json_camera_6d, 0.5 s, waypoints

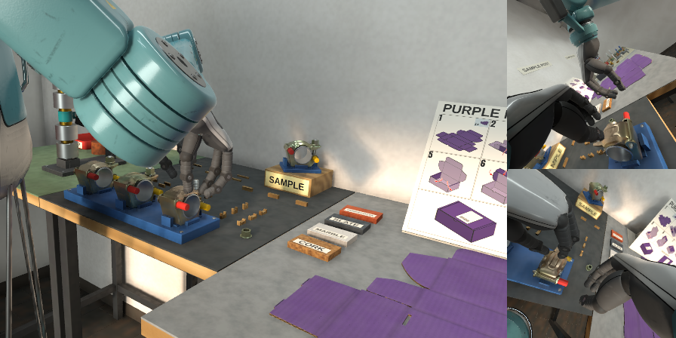R -96 30 730, -28 95 13, 77 14 62, 17, tips 15 31 124, 21 62 125, 4 64 125. L -140 -3 812, 37 92 13, -89 31 33, 15, tips 12 -26 127, 24 -57 126, 6 -56 125. Base. Camera 335, 6 -97 -25
{"right": {"position": [-0.096, 0.030, 0.730], "rotation": [-0.571, -0.271, 0.775, 0.773, 0.141, 0.619], "gripper": 0.017, "thumb": [0.015, 0.031, 0.124], "index": [0.021, 0.062, 0.125], "middle": [0.004, 0.064, 0.125]}, "left": {"position": [-0.140, -0.003, 0.812], "rotation": [-0.261, 0.236, -0.936, -0.891, 0.314, 0.327], "gripper": 0.015, "thumb": [0.012, -0.026, 0.127], "index": [0.024, -0.057, 0.126], "middle": [0.006, -0.056, 0.125]}, "base": [0.000, 0.000, 0.000]}

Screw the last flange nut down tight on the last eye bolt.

{"right": {"position": [-0.046, 0.037, 0.618], "rotation": [-0.576, -0.250, 0.778, 0.809, -0.038, 0.587], "gripper": 0.017, "thumb": [0.015, 0.031, 0.124], "index": [0.021, 0.063, 0.125], "middle": [0.004, 0.063, 0.125]}, "left": {"position": [-0.140, -0.007, 0.811], "rotation": [-0.261, 0.236, -0.936, -0.891, 0.314, 0.328], "gripper": 0.005, "thumb": [0.015, -0.036, 0.124], "index": [0.024, -0.057, 0.126], "middle": [0.007, -0.056, 0.126]}, "base": [0.000, 0.000, 0.000]}
